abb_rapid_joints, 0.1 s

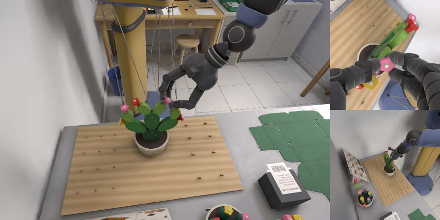R joints 89 -4 101 118 56 19 3, 329 -713 321, -55 -20 -81, -76 53 38, 12, tips 0 -18 176, 15 17 178, -15 17 178. Torso joints 890. Base. Camera 411 -1126 740, -15 65 -75, 96 28 4
MoveAbsJ [88.5,-4.3,100.7,118.3,56.0,18.9,3.0], vmax, fine, tool0;
g_MoveTo 12.4;
Set_thumb [0.0,-18.2,175.9];
Set_index [15.2,16.6,178.3];
Set_middle [-15.2,16.8,177.8];
Set_torso [890.2];
Set_base [0.0,0.0,0.0];

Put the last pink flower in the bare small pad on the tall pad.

MoveAbsJ [88.5,-4.3,100.8,118.3,56.0,18.8,3.0], vmax, fine, tool0;
g_MoveTo 11.2;
Set_thumb [0.0,-19.3,176.0];
Set_base [0.0,0.1,0.0];
